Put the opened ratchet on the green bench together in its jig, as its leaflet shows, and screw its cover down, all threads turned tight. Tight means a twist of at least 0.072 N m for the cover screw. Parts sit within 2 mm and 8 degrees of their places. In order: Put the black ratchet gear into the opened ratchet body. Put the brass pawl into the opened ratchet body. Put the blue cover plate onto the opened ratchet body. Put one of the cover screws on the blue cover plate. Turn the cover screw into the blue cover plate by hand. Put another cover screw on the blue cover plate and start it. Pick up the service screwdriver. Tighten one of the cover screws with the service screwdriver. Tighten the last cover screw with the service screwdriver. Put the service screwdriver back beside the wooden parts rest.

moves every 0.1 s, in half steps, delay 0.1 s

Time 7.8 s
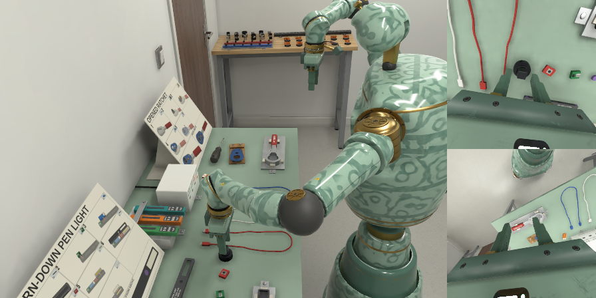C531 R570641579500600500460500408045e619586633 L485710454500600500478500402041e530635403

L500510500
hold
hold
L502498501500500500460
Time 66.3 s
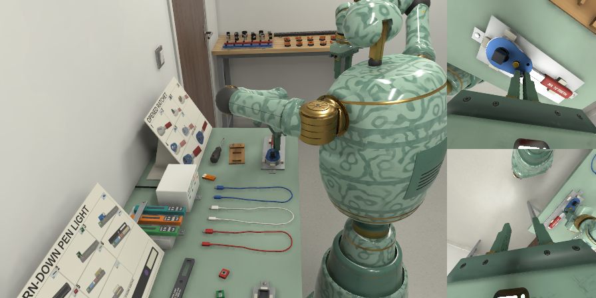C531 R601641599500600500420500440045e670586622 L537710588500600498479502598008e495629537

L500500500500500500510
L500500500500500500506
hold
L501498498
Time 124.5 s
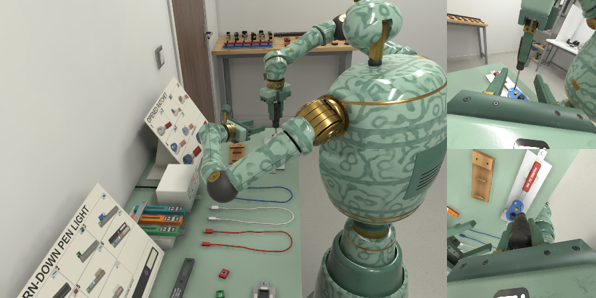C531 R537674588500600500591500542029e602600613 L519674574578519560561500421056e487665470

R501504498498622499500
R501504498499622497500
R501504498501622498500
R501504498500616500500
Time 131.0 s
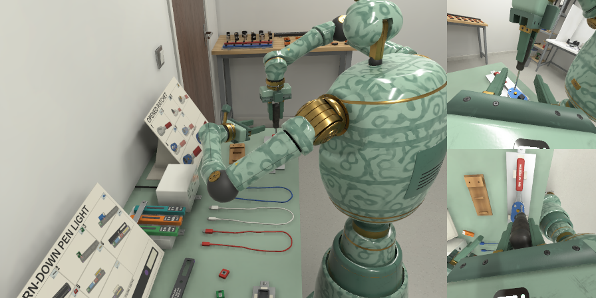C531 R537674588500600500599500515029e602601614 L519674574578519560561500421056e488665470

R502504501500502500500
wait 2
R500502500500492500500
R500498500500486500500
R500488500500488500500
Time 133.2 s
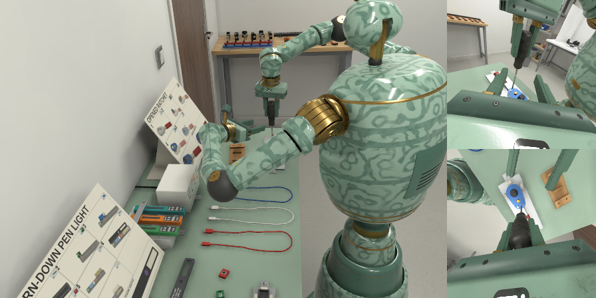C531 R533671588500600500402500519029e600600611 L519674574578519560561500421056e488665470

R496498500500388500500
R496498500500386500500
R496498500499394502500
R498498499500432500500
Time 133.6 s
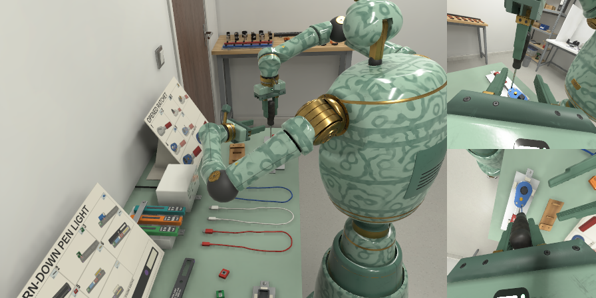C531 R532671588500600500414500449029e599600611 L519674574578519560561500421056e488665470

R500498500500474500500
hold
hold
hold
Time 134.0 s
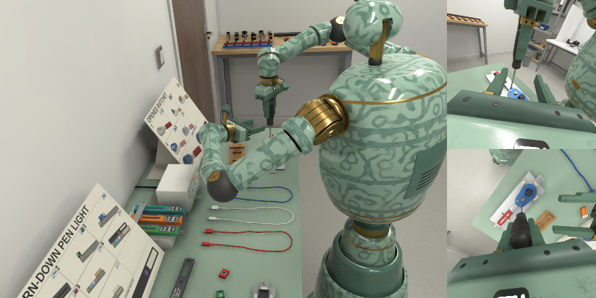C531 R532671588500600500433500425029e599601610 L519674574578519560561500421056e488665470

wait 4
R503504499
R503508499
R502512501
R500512500500508500500
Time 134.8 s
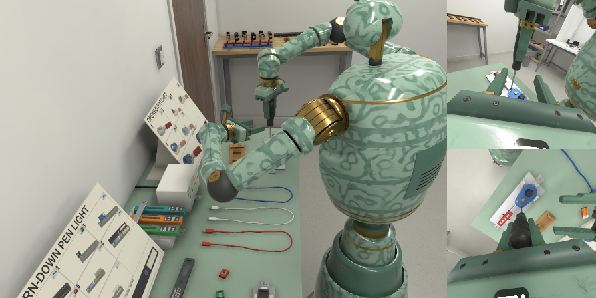C531 R532672588500600500433500426029e599601611 L519674574578519560561500421056e488665470

R501508498500550500500
R501506498501594498500
R500506500501614498500
R502506501500620500500
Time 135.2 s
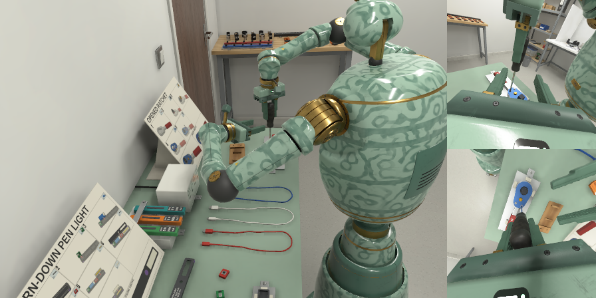C531 R532673588500600500407500463029e598602611 L519674574578519560561500421056e488665470

R502506501500620500500
R502506501500620500500
R500506500501622498500
R500506500501620498500
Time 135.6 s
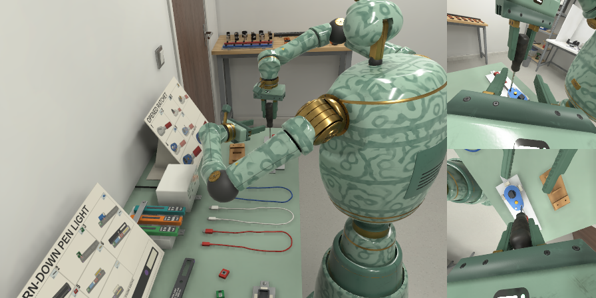C531 R532673588499600500412499547029e598602611 L519674574578519560561500421056e488665470

R502506501501622498500
R502506501500622500500
R502506501500622500500
R502506501501622498500
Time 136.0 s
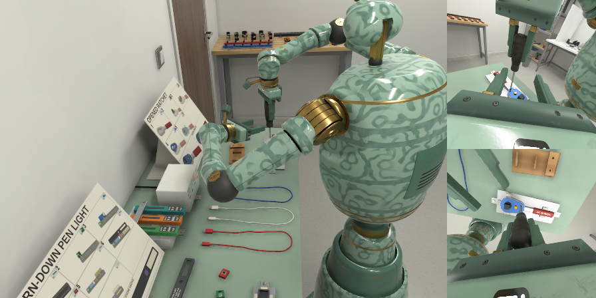C531 R532674589500600500481500598029e598602611 L519674574578519560561500421056e488665470

R503504499501622498500
R503504499501620498500e501496498
R503504499500620500500
R503504499501622498500
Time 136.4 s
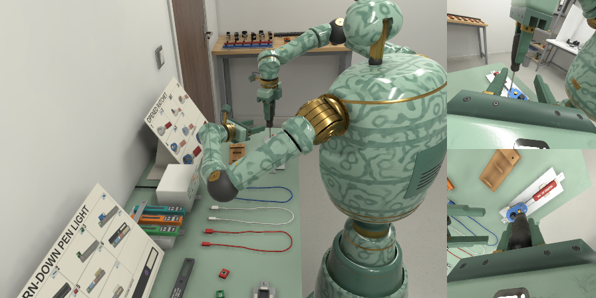C531 R532674589499600500572500569029e599602611 L519674574578519560561500421056e488665470

R501504498501622498500
R500504500499622497500
R503504499500620500500
R503504499500620500500
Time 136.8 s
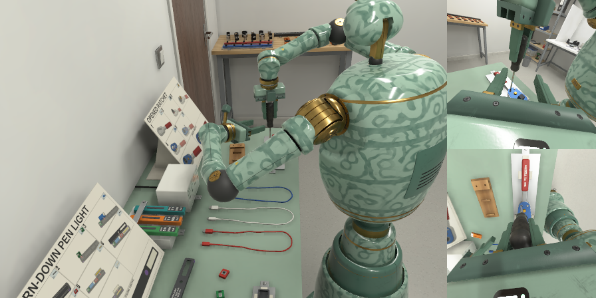C531 R532674589500600500600500498029e598602611 L519674574578519560561500421056e488665470

R503504499500620500500
R500504500498612499500
R500504500501570498500
R501504498501526498500
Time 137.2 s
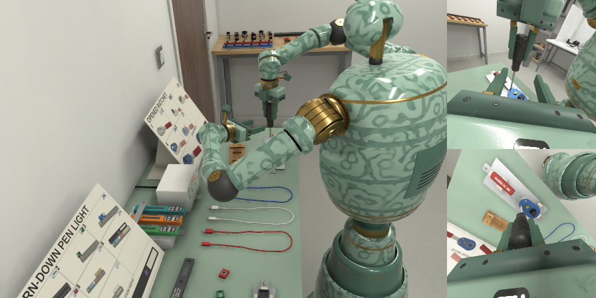C531 R532674588500600500565500424029e599603612 L519674574578519560561500421056e488665470

R503504499500506500500
hold
hold
R500496500501504498500
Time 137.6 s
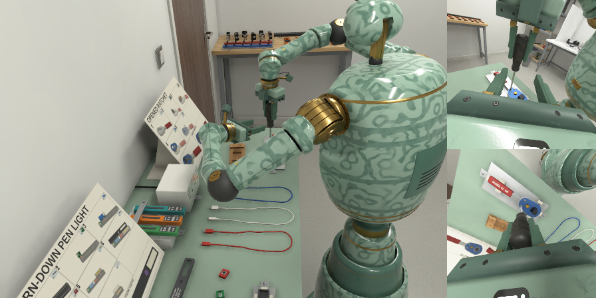C531 R532674588499600500563501422029e599603612 L519674574578519560561500421056e488665470

R500490500501502498500
R500488500500458500500
R501492498500408500500
R500498500500386500500
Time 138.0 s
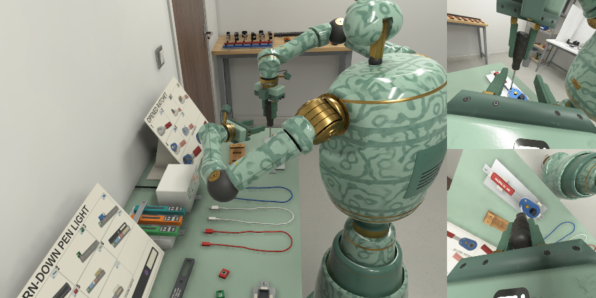C531 R532672588500600500577500437029e599602611 L519674574578519560561500421056e488665470

R500500500500382500500
R500500500500380500500
R500498500499378502500
R501498498499378502500
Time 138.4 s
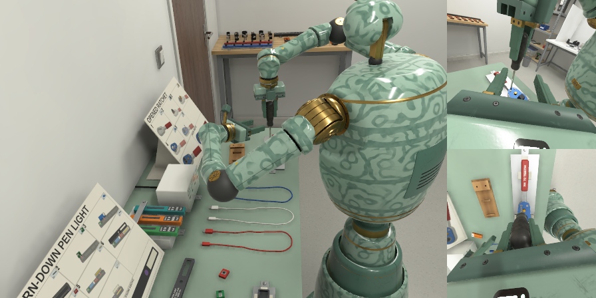C531 R532672589500600500598500519029e598602611 L519674574578519560561500421056e488665470

R501498498500380500500
R500498500500378500500
R500498500500378500500
R501500498499378502500
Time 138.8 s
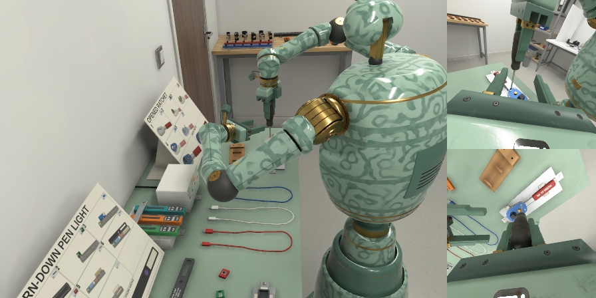C531 R532672589500600500546500589029e598601611 L519674574578519560561500421056e488665470

R501500498499380502500
R501498498500378500500
R500498500500378500500
R501498498500378500500
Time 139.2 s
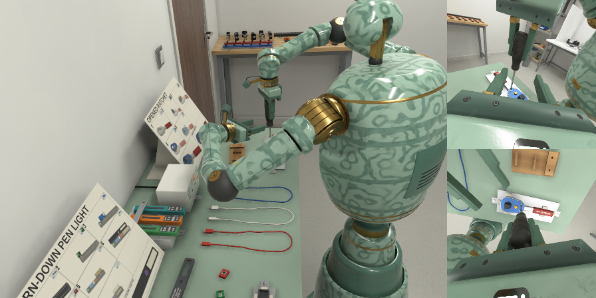C531 R532672588500600500460500592029e598601611 L519674574578519560561500421056e488665470

R503498499500380500500
R503498499500378500500
R500500500500378500500
R500500500500378500500
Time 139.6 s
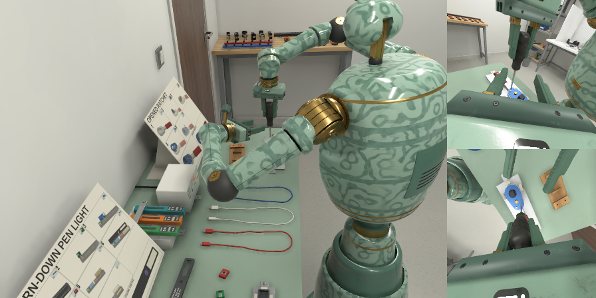C531 R532672588500600500403500526029e598601611 L519674574578519560561500421056e488665470

R501498498500378500500
R503498499500378500500
R502500501500388500500
R502506501500430500500
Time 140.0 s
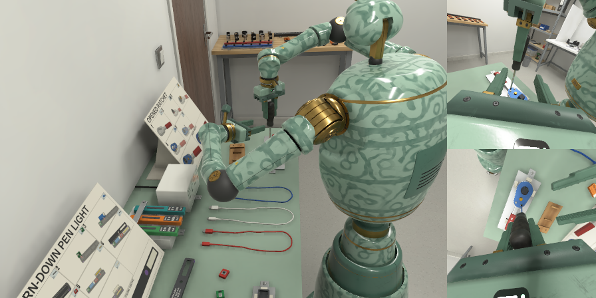C531 R532672588500600501419500441029e598601611 L519674574578519560561500421056e488665470

R500512500500480500500
R501510498500544500500
R500506500500594500500
R500504500500616500500
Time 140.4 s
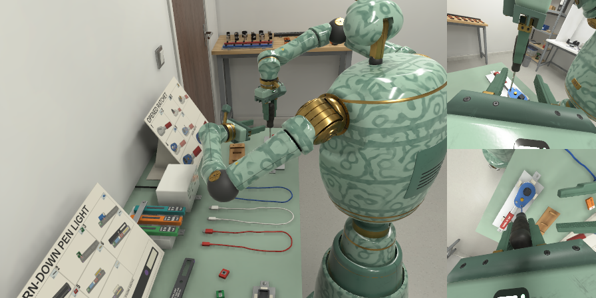C531 R532674588500600500418500443029e598602611 L519674574578519560561500421056e488665470

R500504500500620500500
R500504500500620500500
R502504501500622500500
R502504501500624500500
